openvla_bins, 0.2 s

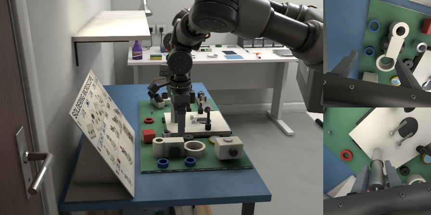R 52 -52 1290, 1 93 37, 94 12 -33, 34. L 56 56 1042, 1 93 37, -8 -37 93, 81. Camera 1360, -1 -93 -37

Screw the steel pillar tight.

128 128 128 128 102 117 78 128 128 128 128 128 128 189
